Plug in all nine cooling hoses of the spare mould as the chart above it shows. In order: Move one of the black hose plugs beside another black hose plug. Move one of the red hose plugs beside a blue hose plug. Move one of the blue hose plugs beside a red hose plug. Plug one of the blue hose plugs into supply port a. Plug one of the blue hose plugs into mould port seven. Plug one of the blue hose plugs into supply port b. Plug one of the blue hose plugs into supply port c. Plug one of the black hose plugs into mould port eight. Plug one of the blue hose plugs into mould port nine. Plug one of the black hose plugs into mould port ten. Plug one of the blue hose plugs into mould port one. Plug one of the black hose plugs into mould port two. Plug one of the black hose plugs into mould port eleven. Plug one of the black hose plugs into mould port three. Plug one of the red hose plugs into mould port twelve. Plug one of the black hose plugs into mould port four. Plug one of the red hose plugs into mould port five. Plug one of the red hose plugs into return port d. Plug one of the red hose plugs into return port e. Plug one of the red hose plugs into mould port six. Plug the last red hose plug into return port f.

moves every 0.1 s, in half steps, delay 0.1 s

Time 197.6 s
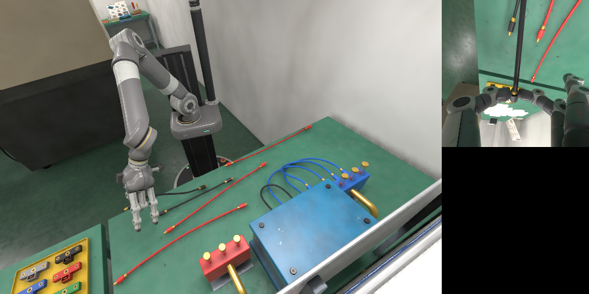C544 R397656348464588468567500426010t500481657i530602674m500514660r470599675e402554459

R591434469499470503500i500498501r500499500
R595440468497470503500r500497501
R597442467496470501500e509502489
R597444467496468501500
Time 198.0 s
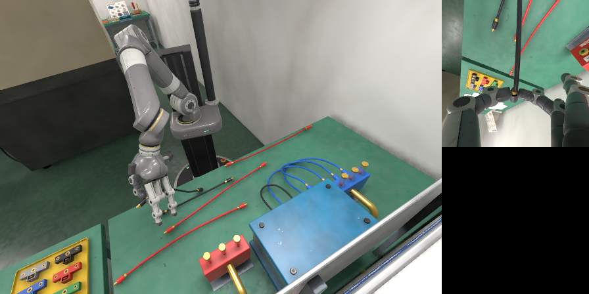C544 R417640342471587459582501443010t500481657i530598675m500514660r470598675e407553459

R596448465496468501500
R602456472496468499500
R608468485497468497500
R609486501499468496500e503508482
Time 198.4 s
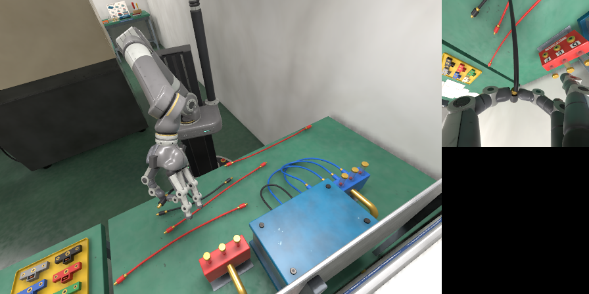C544 R442627334482585450594500467010t500481657i530597676m500514660r470596676e409554455

R608506516498470494500e498506486
R605522528499472492500
R606532538501474491500
R603538541501476491500
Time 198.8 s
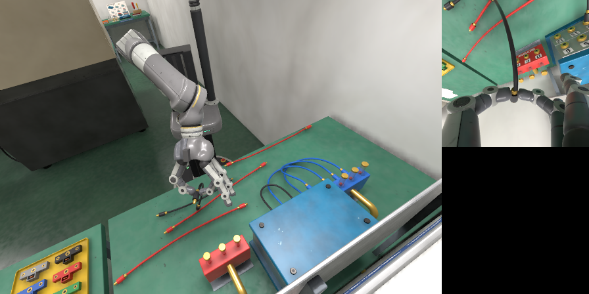C544 R467628337498585448599497490010t500481657i530597676m500514660r470595676e410555451

R598542544503478491500e499510484
R595544548503478491500e499514477
R594546546503478491500e504514473
R597546547505478490500e509516468
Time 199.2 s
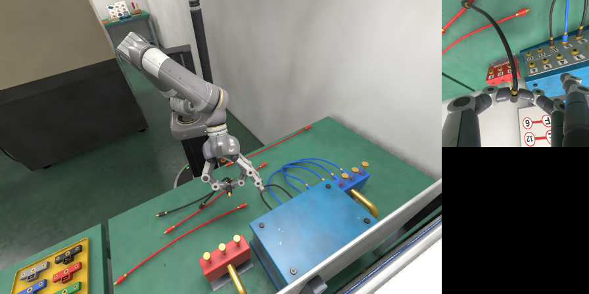C544 R490637346512586450599491507010t500481657i530597676m500514660r470595676e412557448

R595548548505478490500e511518463
R593548548506478492500e515522460
R595546548506478492500e520526458
R597546547506478492500e523530455
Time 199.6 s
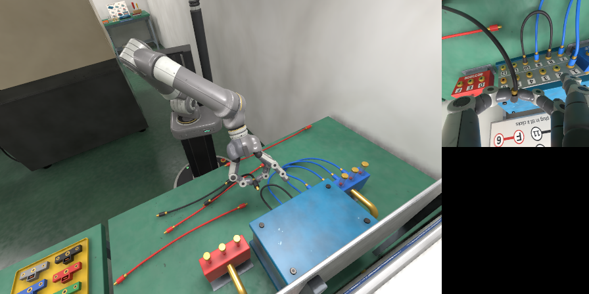C544 R509646356523586455597485521010t500481657i530597676m500514660r470595676e415561440

R594546546506478492500e529532453
R589546541506480492500e531534452
R580546533506482492500e534536454
R564548517505486494500e533538458
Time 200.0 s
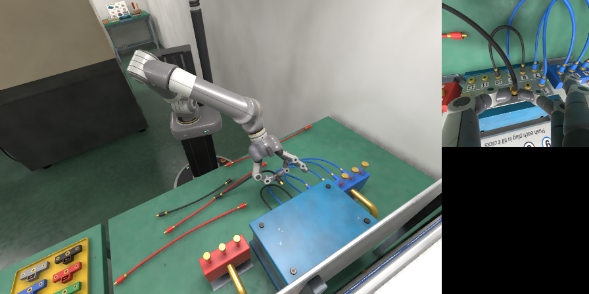C544 R533658368536587465590478537010t500481657i530597676m500514660r470595676e422568429

R547550498501492497500e530538461
R531548486501496497500e525534465
R519538479
R507524483
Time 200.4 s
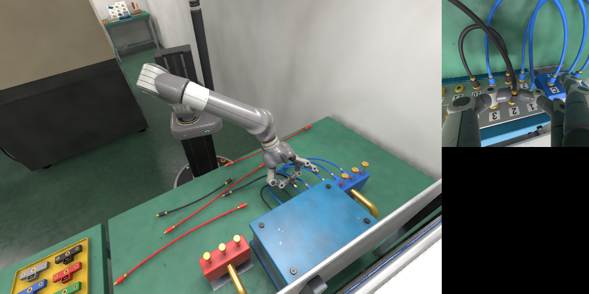C544 R545668369540586470587475543010t500481657i530597676m500514660r470595676e429576421

R501512491
Rt500516490i500499500m500475483r500498501
Rt500513492i500497501m500479487r500496502
Rt500510494i500496502m500484491r500493503
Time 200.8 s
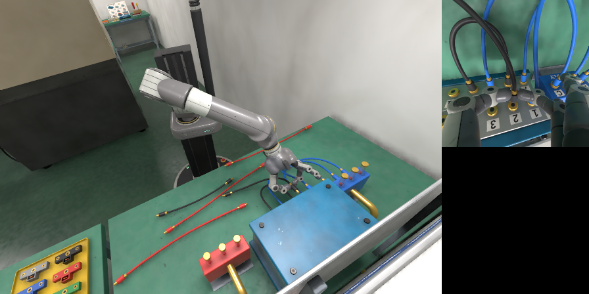C544 R546673367541586470586474543010t500481657i530597676m500514660r470595676e431578419

Rt500508495i500496501m500487493r500496501
Ri500498501r500500499
R501498491503500501500t500508496r500503499
R506494479508500504500
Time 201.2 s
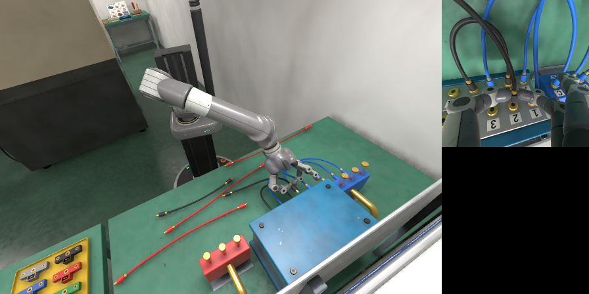C544 R546673367541586470586474543010t500481657i530592677m500514660r470590678e431578419

R511498474508500504500i500501499r500503499
R512502477t500509495m500486492
R508504485m500487493
R505500490
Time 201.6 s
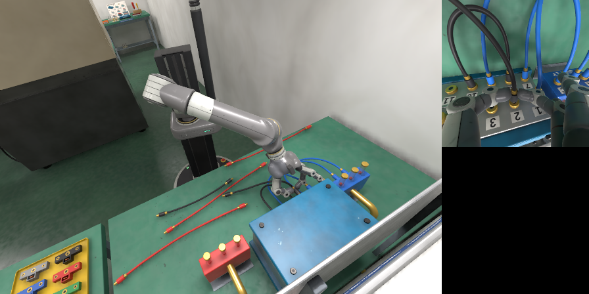C544 R548672362539588474587474542010t500480658i530593677m500514660r470593677e433583415

R501498491
Rt500510494m500484491
R501500496t500512493i500501500m500482489
Rt500514492m500479487
